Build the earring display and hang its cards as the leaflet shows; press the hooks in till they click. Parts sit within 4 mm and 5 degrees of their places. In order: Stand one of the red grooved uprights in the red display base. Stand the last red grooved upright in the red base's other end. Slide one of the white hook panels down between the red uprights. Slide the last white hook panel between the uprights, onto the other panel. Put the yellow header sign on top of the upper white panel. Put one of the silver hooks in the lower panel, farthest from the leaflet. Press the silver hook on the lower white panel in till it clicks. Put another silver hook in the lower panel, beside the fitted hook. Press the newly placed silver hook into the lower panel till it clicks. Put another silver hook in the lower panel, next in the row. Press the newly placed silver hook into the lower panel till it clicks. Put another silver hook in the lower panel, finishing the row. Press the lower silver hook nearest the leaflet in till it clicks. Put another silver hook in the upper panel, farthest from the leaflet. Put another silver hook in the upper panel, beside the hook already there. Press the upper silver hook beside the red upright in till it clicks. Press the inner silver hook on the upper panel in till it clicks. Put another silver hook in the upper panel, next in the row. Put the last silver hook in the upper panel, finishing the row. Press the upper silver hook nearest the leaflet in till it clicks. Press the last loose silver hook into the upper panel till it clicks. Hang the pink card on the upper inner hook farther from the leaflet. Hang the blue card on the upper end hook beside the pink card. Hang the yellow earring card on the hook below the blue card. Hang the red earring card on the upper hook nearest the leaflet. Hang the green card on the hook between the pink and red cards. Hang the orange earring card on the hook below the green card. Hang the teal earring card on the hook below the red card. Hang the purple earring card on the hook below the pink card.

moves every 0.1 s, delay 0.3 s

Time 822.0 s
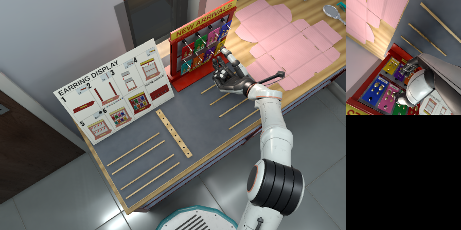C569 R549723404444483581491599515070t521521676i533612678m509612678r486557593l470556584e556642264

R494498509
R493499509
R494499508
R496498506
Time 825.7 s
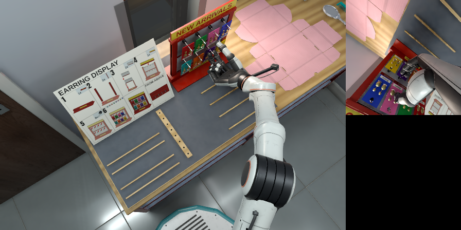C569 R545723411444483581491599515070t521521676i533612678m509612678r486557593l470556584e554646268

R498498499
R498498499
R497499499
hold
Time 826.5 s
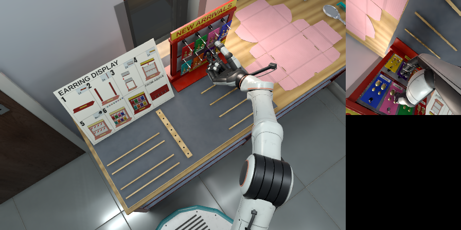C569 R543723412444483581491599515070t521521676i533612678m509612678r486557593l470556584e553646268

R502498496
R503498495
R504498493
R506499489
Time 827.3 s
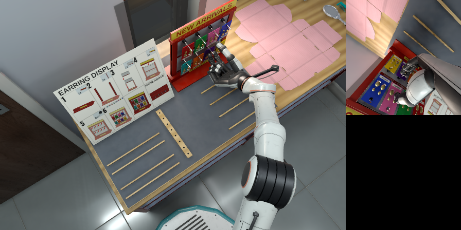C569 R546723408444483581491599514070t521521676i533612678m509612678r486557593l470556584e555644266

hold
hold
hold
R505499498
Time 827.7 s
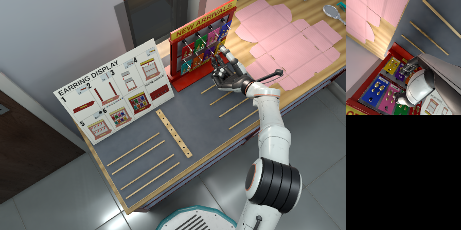C569 R548723405444483581491599515070t521521676i533612678m509612678r486557593l470556584e556643265

R511498498
R520498503
R525498509
R524499513
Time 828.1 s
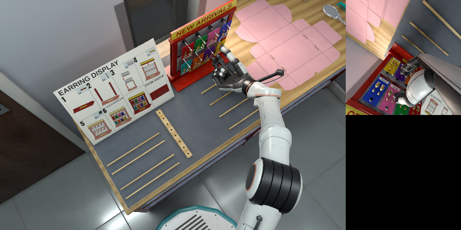C569 R551723405444483581491599515070t521521676i533612678m509612678r486557593l470556584e557643265

R519499515
R510498512
R503498508
hold
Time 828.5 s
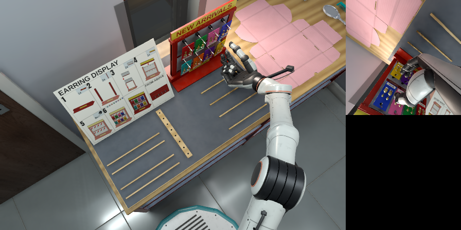C569 R561723411444483581491599514070t521521676i533612678m509612678r486557593l470556584e561651268

R500498500
R500498499
hold
hold
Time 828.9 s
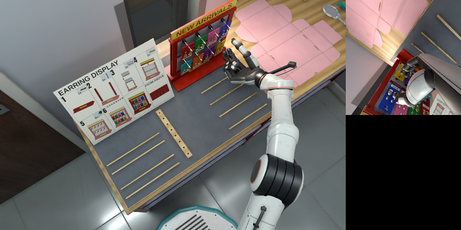C569 R562723414444483581491599515070t521521676i533612678m509612678r486557593l470556584e562653269

R499499499500500501500
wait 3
R498499501
R497499503
R495499506
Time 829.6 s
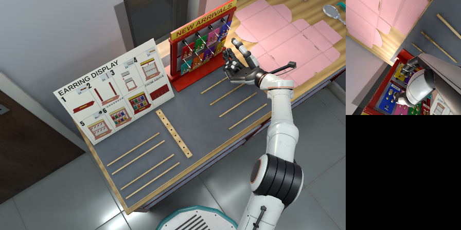C569 R562723414444483581490599514070t521521676i533612678m509612678r486557593l470556584e562653269

R494498507
R493498508
R494499507
R496499505
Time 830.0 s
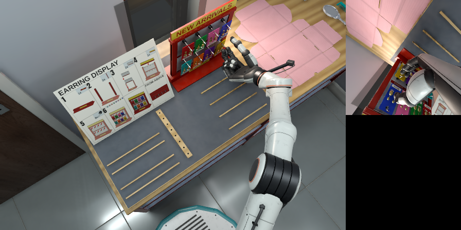C569 R560723417444483581490599514070t521521676i533612678m509612678r486557593l470556584e561655271

R497498503
R497497502
R497499501
R498499500
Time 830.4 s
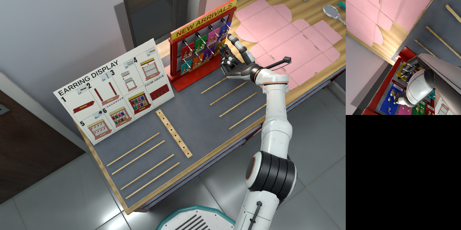C569 R558723420444483581490598514070t521521676i533612678m509612678r486557593l470556584e560657272

R499498500
R499498500
hold
R499499499
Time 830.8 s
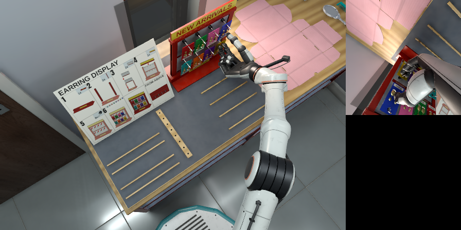C569 R557723421444483581490598514070t521521676i533612678m509612678r486557593l470556584e560658272

hold
hold
R500498498
R501498497
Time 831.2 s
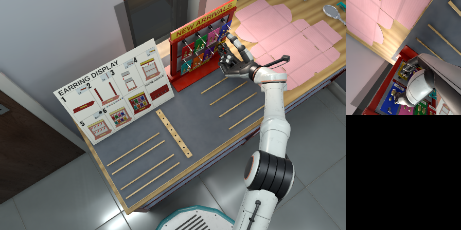C569 R557723421444483581490599514070t521521676i533612678m509612678r486557593l470556584e560658273

R502498496
R503499494
R504499491
R506498489
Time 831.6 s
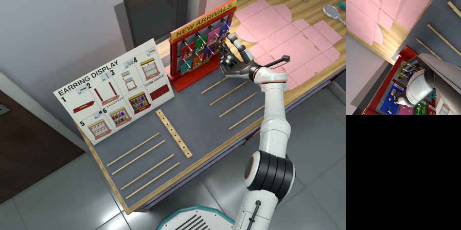C569 R557723420444483581491599514070t521521676i533612678m509612678r486557593l470556584e560658272

R508498487
R507499488
R505498491
R502498495
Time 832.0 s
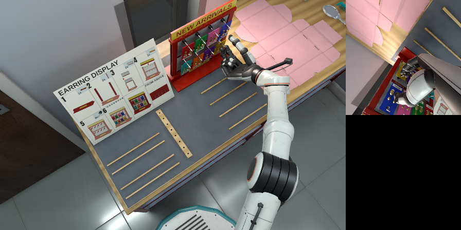C569 R560723416444483581491599514070t521521676i533612678m509612678r486557593l470556584e561655270

hold
hold
hold
R502494495
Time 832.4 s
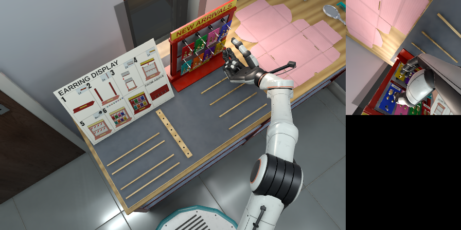C569 R561723414444483581491599514070t521521676i533612678m509612678r486557593l470556584e562653269

R505489491
R507477488
R506465488
R503455492
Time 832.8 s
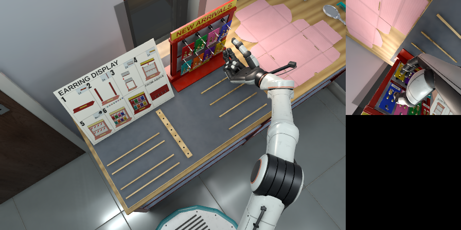C569 R562722413445483581490599514070t521521676i533612678m509612678r486557593l470556584e562651268

R500451497
R496455503
R494463506
R494477506
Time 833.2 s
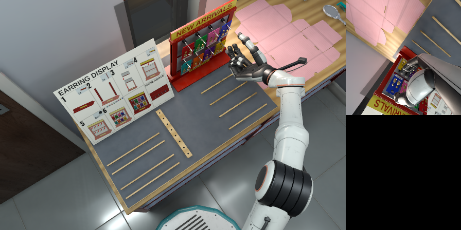C569 R564704410445483582490599514070t521521676i533612678m509612678r486557593l470556584e561642262

R496487505
R497494503
R498497501
hold
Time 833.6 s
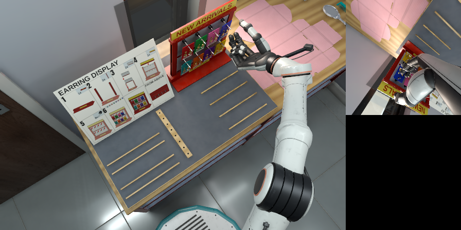C569 R562694413444483581491599514070t521521676i533612678m509612678r486557593l470556584e559640262

hold
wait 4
R498498501
R496498503
R495498506
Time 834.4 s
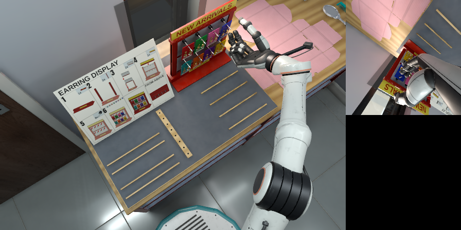C569 R562693413444483581491599514070t521521676i533612678m509612678r486557593l470556584e559640262

R494499507
R494499507
R494498506
R496497505
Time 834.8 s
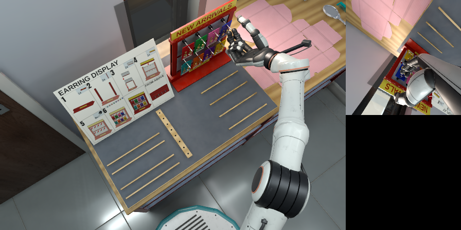C569 R560693416444483581491599514070t521521676i533612678m509612678r486557593l470556584e558642264

R497498503
R498499501
R498498501
R498498500
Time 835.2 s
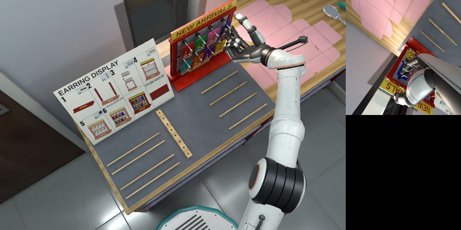C569 R558693419444483581491599514070t521521676i533612678m509612678r486557593l470556584e558644265

R498499500
hold
R499498500
R499498499
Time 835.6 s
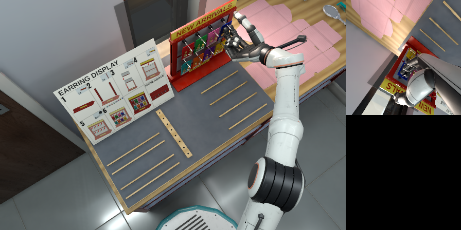C569 R557693420444483581491599514070t521521676i533612678m509612678r486557593l470556584e558645266

hold
hold
R500498498
R501498497
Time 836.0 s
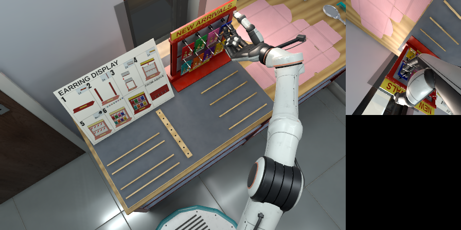C569 R557693420444483581491599514070t521521676i533612678m509612678r486557593l470556584e557645266

R502499496
R503499494
R504498492
R506498489
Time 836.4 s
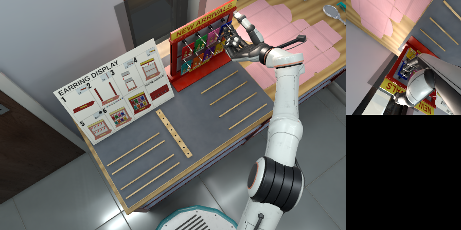C569 R557693420444483581491599514070t521521676i533612678m509612678r486557593l470556584e558645266

R507499487
R507499488
R505498491
R502499495
